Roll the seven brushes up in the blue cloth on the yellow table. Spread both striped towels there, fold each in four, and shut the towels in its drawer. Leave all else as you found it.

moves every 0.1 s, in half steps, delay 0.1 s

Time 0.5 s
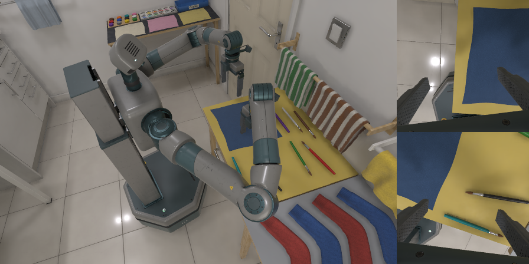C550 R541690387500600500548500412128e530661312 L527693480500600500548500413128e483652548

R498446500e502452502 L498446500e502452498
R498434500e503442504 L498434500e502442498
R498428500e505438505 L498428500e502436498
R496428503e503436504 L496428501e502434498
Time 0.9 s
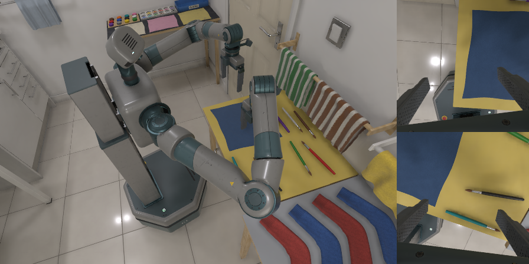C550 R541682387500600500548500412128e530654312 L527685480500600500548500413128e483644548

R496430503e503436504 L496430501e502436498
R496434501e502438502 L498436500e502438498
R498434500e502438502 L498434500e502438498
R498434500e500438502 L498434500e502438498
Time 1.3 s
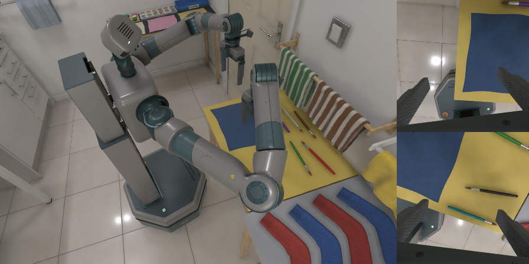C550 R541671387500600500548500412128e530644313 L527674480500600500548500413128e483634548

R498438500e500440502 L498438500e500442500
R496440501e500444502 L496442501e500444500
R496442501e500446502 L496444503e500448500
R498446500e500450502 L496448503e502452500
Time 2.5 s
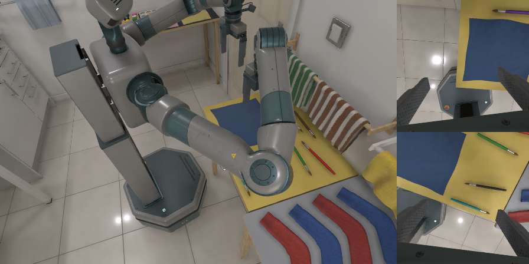C550 R541645387500600500548500412128e530618313 L527648480500600500548500413128e483608548

R496440501e500442500 L496440501e502444498
R496444501e500446500 L496444501e502448500
R496440501e502444502 L496440501e502444498
R496438501e502442502 L498440500e502442498
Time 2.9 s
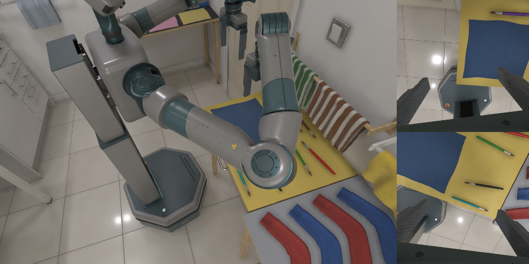C550 R541636387500600500548500412128e530609313 L527639480500600500548500413128e483599548

R496438501e502440502 L498438500e502442498
R496440501e500440500 L496442501e502444500
R496446501e498442498 L496448501e502446500
R498456500e498450498 L496456501e502456500
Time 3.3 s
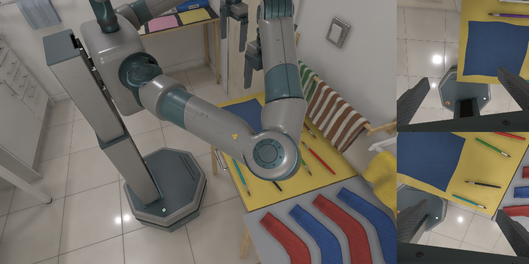C550 R541626387500600500548500412128e530599313 L528630480500600500548500413128e483589548

R496468501e500464498 L496468501e500468500
R496480501e500480500 L496478501
hold
hold
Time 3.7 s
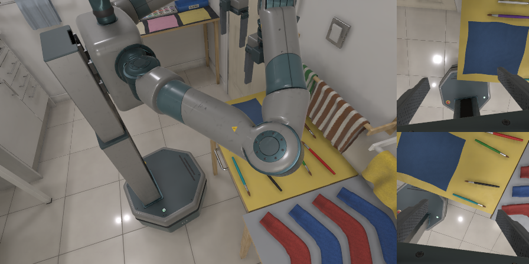C550 R541622387500600500548500412128e529593312 L527625480500600500549500413128e483583548

hold
hold
B500499499
B500492496
R498496500 L498498500 B499480489
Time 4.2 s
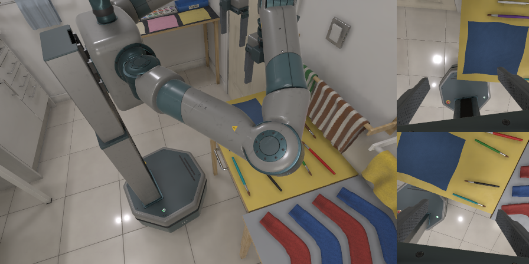C550 R541622386500600500548500412128e529592312 L528625480500600500548500412128e483583548

B498467483
B497456477
B497448472
B497443468
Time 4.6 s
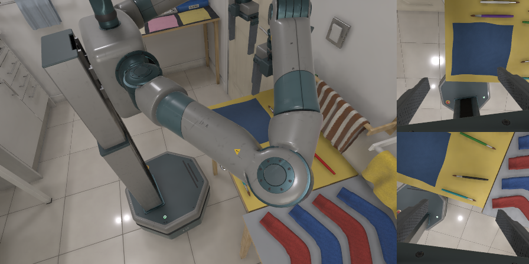C550 R545622362500600500542500409128e529592288 L538625456500600500542500409128e498583526

B496441468
B496442469
B496446471
B497453474
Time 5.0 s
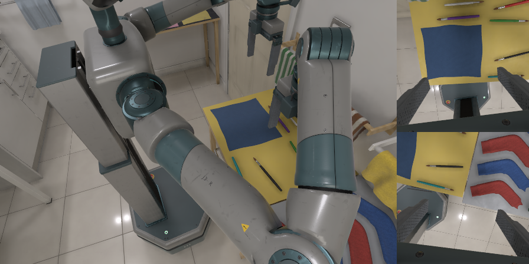C550 R549622331500600500535500406128e526592263 L549625426500600500535500406128e513583503

B498463479
B499474485
B500487492
hold
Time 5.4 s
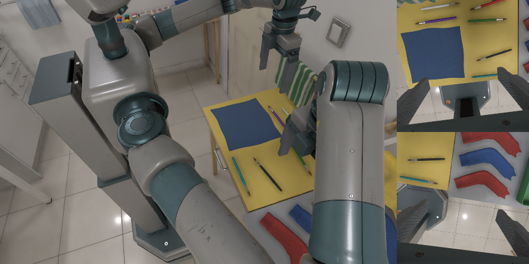C550 R549622310500600501530501404128e523592240 L555625404500600501530501405128e524583481

hold
hold
hold
hold
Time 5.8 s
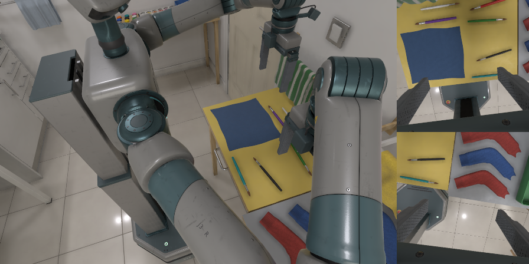C550 R549621312500600500530500405128e523592241 L554625406500600500530500405128e524583481

hold
hold
hold
hold
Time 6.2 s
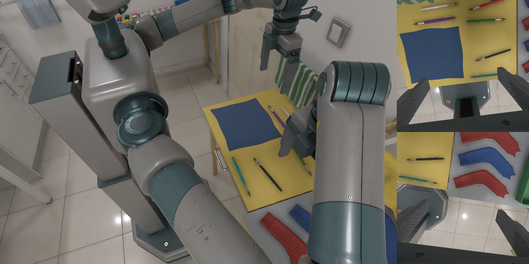C550 R549622310500600500530500404128e522592240 L555625405500600500530500405128e525583481

hold
hold
hold
E512500
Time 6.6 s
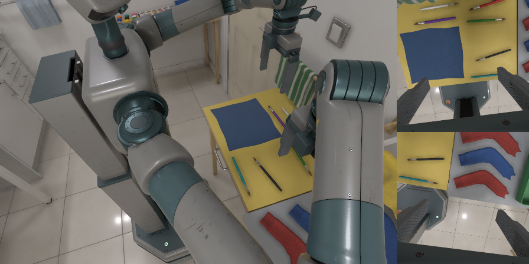C550 R549622311500600500530500405128e523592240 L555625405500600500530500405128e525583481

E538501
E573501
E603502
E619502
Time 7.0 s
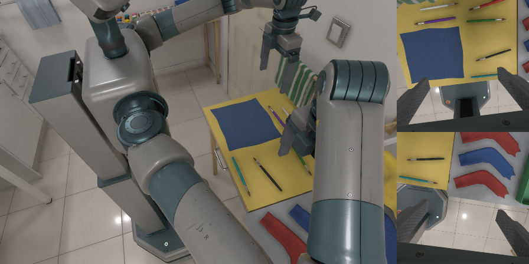C550 R549622311500600500530500405128e523592240 L555625405500600500530500405128e525583481

E615502
E593501
E558501
hold
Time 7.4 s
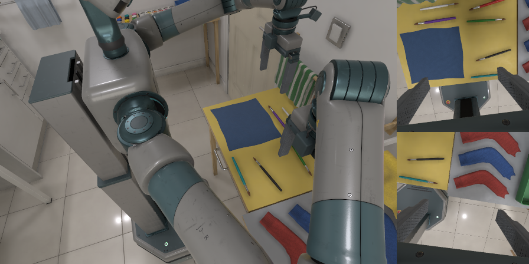C550 R549622311500600500530500405128e523592240 L555625405500600500530500405128e525583481

hold
hold
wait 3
R498496501
R498488501e502490501 L498488501e501492498
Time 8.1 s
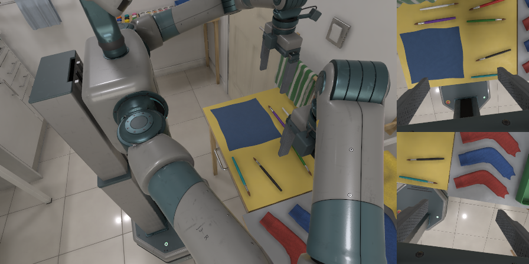C550 R549622311500600500530500405128e523592240 L555625405500600500530500405128e525583481

R498470501e502474501 L498472501e501476498
R497452503e503458503 L497450503e501456498
R495434503e507448504 L495434503e501444496
R495430503e507442504 L495430503e501438496
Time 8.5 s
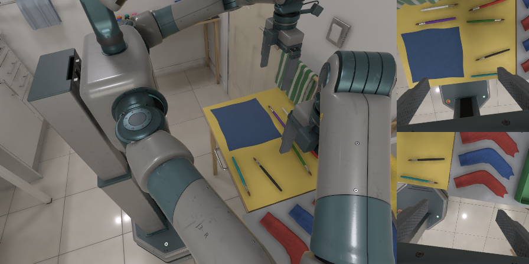C550 R549617311500600500530500405128e523589240 L555620405500600500530500405128e525579481

R495430503e505440504 L498432501e501438496
R498438501e502442501 L498440501e501442496
R498444501e502446501 L498444501e501446498
R498450501e498448499 L498450501e502452499
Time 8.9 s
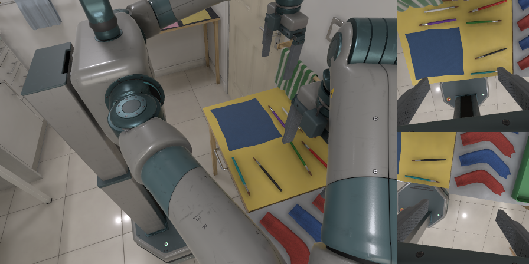C550 R549607311500600500530500405128e523580241 L555610405500600500530500405128e525570481

R498464501e497458497 L498464501e502462501
hold
hold
hold
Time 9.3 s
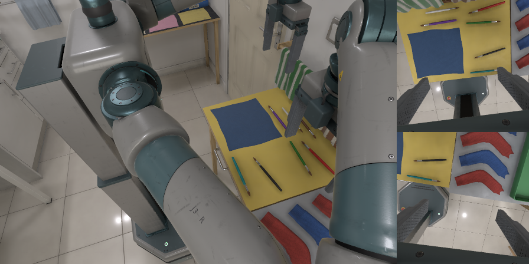C550 R549602311500600500530500405128e523573240 L555605405500600500530500405128e525563481

hold
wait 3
L494498500
L493500496496500501500
L489502486493498504500
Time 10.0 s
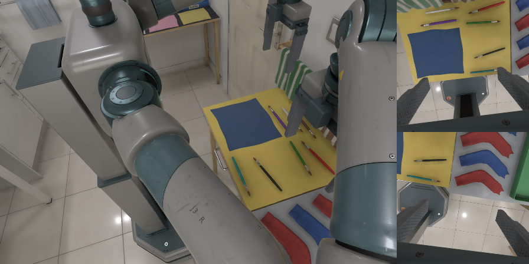C550 R549602311500600500530500405128e523572240 L555605405500600500530500405128e525563481

L484506478488498507500e502516501
L478508468483498509500e501520502
L472510460476496511500e500524506
L469508451471494514500e499528510
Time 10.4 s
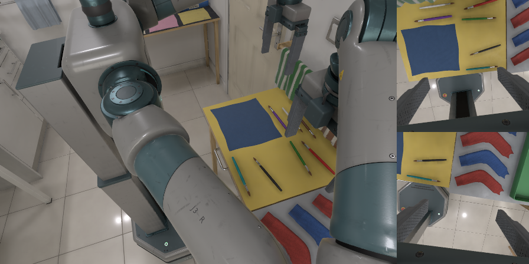C550 R549602311500600500530500405128e523573240 L553606402496600493531495405128e525565481

L463506443466492517500e498532512
L458502433463492520500e498536512
L452496425457490525500e499542510
L449488420454488528500e498550512
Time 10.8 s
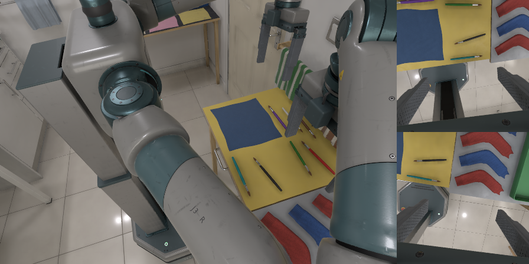C550 R549602311500600500530500405128e523573240 L548607394489597478535483408128e524569483

L446476415450484533500e497554516
Re500500500 L444466414447482538500e493558517
L444452414443478543500e492560519
Re505506504 L448436415440476547500e490564520
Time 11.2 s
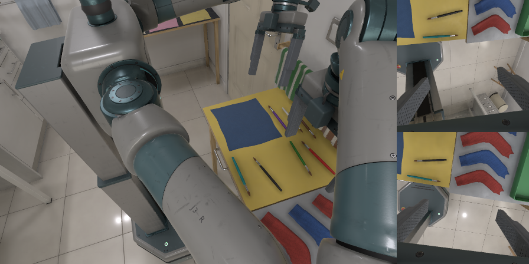C550 R549602311500600500530500405128e523572240 L540604379476583450547465419128e523578486

L455418420438474552500e488570519
L464402426437472558500e486572519
L475390438435468564500e481580521
L492380452435466570500e479582521
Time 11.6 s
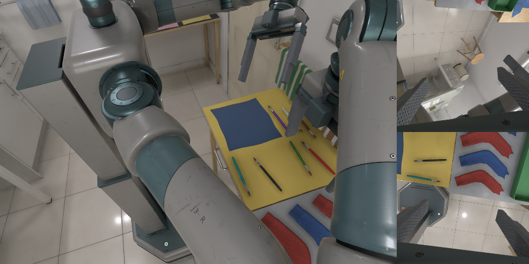C550 R549601311500600500530500405128e523573240 L534594367466559426565458437128e522585489

L510372467435464577500e475586522
L532368485436464581500e470590522
L553370504437462585500e470588518
L571382519437462590500e466592517
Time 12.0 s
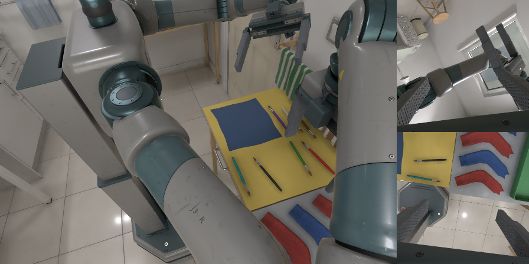C550 R549602311500600500530500405128e523573240 L534575360468517407589471464128e518597492

L588402535439464590500e462592516
L601428545443464591500e459596513
L610460552447464593500e458594508
L615494556453464594500e454594507
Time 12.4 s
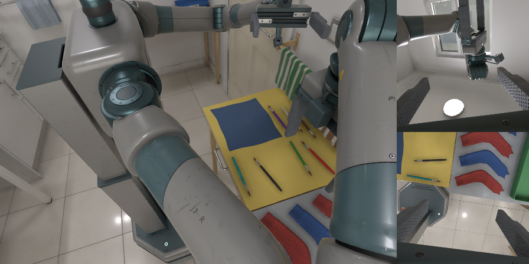C550 R549601311500600500530500405128e523573240 L546559364489475404599509486128e513609496

L619530557459464594500e453592505
L617564556465464596500e452588500
L612598557469464595500e448586501
L604630558474464599500e445584502
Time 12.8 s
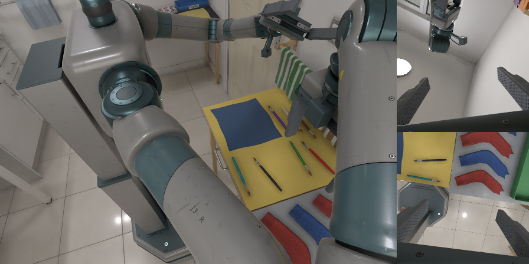C550 R549602311500600500530500405128e523573240 L565561372525457413584554497128e506623497

L591660559480466601500e443578502
L574686560485468604500e442572505
L557706561489470605500e443562508
L536718567492470604500e444552512
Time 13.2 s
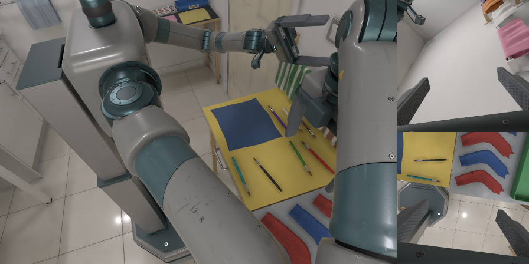C550 R549602311500600500530500405128e523573240 L581583381560469426545589499128e497635498

L520722573494470603500e447542515
L501718580498468598500e451534519
L484710587501468592500e455526518
L468698591506466585500e461520519
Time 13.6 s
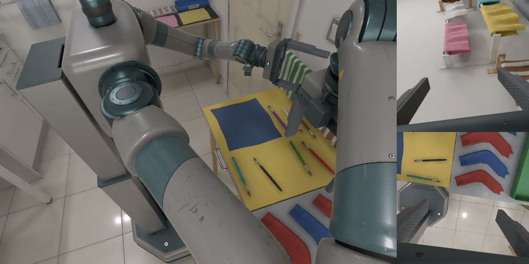C550 R549601311500600500530500405128e523573240 L586617392579505439491600497128e488643500

L455686595509466580500e463516518
L442672595513464575500e468514515
L429658596514464571500e471512514
L421646597515466567500e471512512
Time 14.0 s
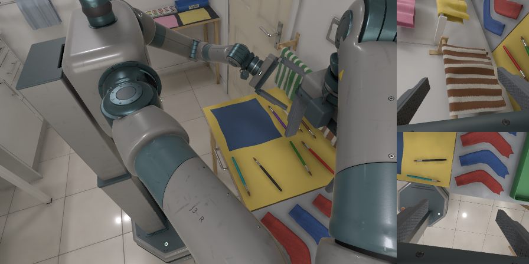C550 R549602311500600500530500405128e523573240 L580647406578542454450586494128e481646503

L413634595517466562500
L407618593518468558500
L402606590519470554500
L401592585518472551500e476506510
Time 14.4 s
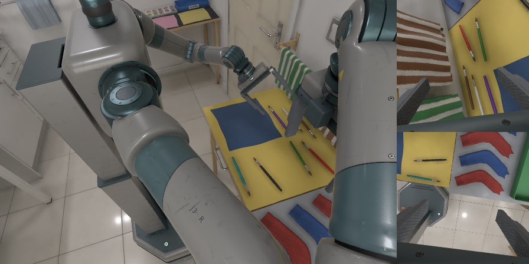C550 R549602311500600500530500405128e523573240 L568669420565570471425565488128e476649505

L401580579517474547500e477508508
L403568573518476543500e478510504
L408556570518478539500e482508505
L414546564517482534500e484506504
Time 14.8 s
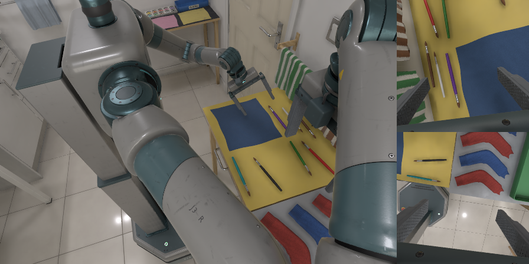C550 R549602311500600500530500405128e523573240 L552683433547587486412545481128e471650507

L420538557515484532500
L428530551515486527500
L436522546513486525500
L444518540513488521500
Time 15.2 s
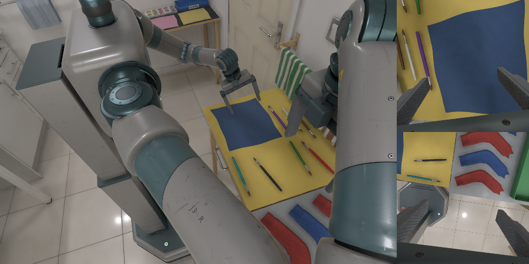C550 R549602311500600500530500405128e523573240 L540690442532595497408530476128e468651508

L455512532510490516500
L463510524509494513500
L474506517
L483502509503498505500
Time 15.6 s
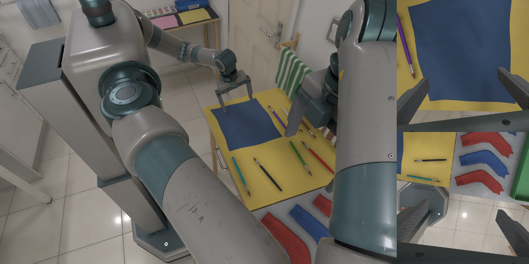C550 R549602311500600500530500405128e523573240 L532692447522597504407523472128e467651509

L492500506501498502500
hold
hold
hold
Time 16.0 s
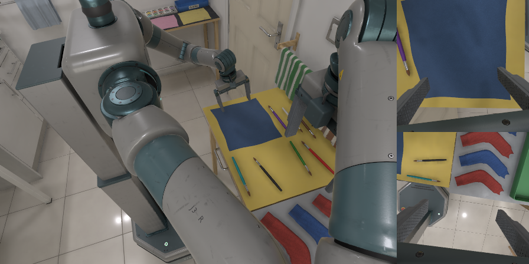C550 R549602311500600500530500405128e523573240 L530693449520598506406521472128e467651509

hold
L496498501
L495496503
hold
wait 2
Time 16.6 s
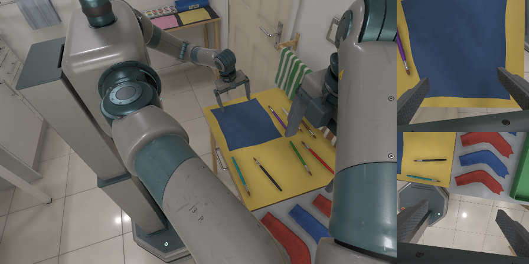C550 R549602311500600500530500405128e523573240 L530693449520598506406521471128e467650509

hold
R497498503
R496502507501502502500
R493506515505504504500
R489512522508506507500
R487518529510508509500
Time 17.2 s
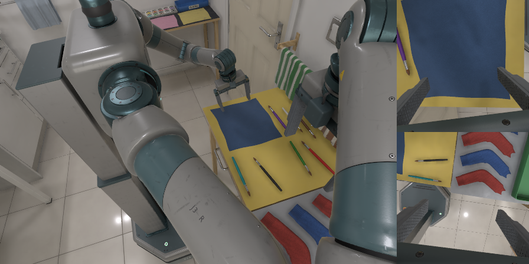C550 R549602312499600501529502404128e523573240 L530693449520598506406521471128e467650509

R484522539512512514500
R481528549516516517500
R476532558518518522500
R472534565521522527500
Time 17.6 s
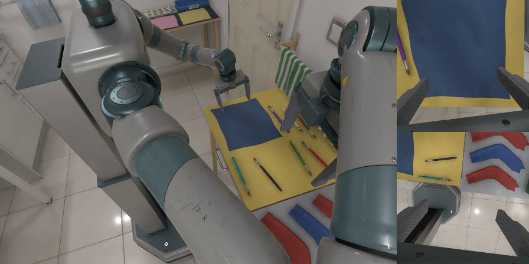C550 R547606317491599508522510403128e523574241 L530693449520598506406521471128e467650509

R468536572524526530500
R466536579525532535500
R462536585526538539500
R462534591526542545500
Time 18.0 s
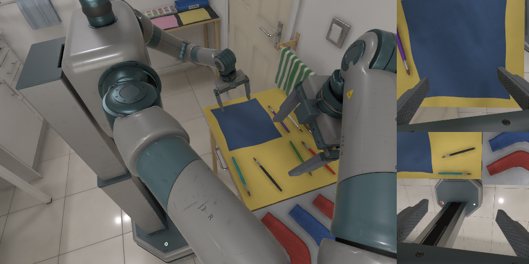C550 R542612328477595523505524403128e524577241 L530693449520598506406521471128e467650509

R460532597526548552500
R464528600526552558500
R467524603525558564500
R475522605523562570500
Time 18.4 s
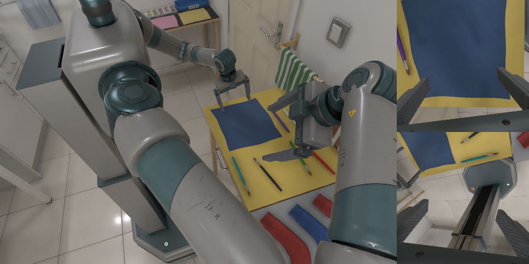C550 R536617343461582542473534410128e525582242 L530693449520598506406521471128e467650509

R483520606519568575500
R494520605516572580500
R505520602512572585500
R513524602511572587500
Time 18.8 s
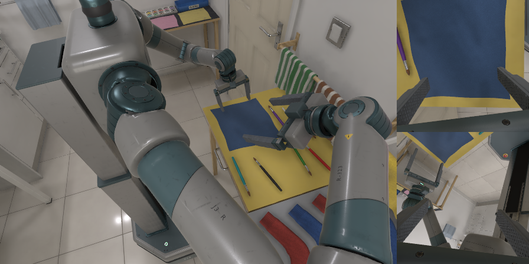C550 R534621359451558565432521430128e524588242 L530693449520598506406521471128e467650509

R517528603512568585500
R516532605513564581500
R512534606513560575500
R508536607512556571500
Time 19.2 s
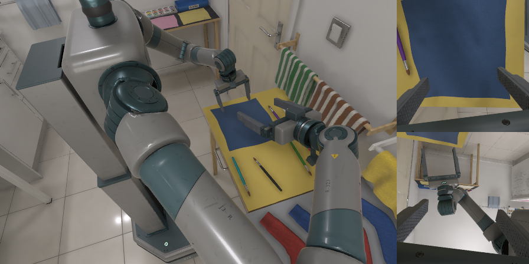C550 R536625375458532585410487459128e525596243 L530693449520598506406521471128e467650509

R504540606511552568500
R499548602511552568500
R496556595507552567500
R494568584502552570500
